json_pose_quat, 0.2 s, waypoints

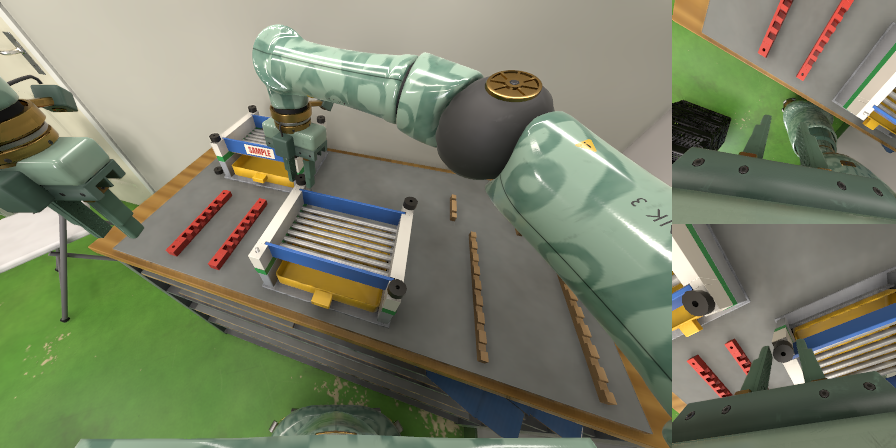R 574 75 145, 0 0 -100, -48 -88 0, 35. L 375 300 220, 1 0 -100, -2 -100 0, 36. Base. Head 0 50. Camera 183 0 456, 64 0 -77, 0 -100 0
{"right": {"position": [0.574, 0.075, 0.145], "rotation": [0.002, 0.969, -0.248, -0.002], "gripper": 0.035}, "left": {"position": [0.375, 0.300, 0.220], "rotation": [0.001, 1.000, -0.008, 0.003], "gripper": 0.036}, "base": [0.000, 0.000, 0.000], "head": [-0.001, 0.874]}

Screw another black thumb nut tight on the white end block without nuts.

{"right": {"position": [0.574, 0.075, 0.144], "rotation": [-0.002, 1.000, -0.015, -0.003]}, "left": {"position": [0.375, 0.301, 0.219]}}
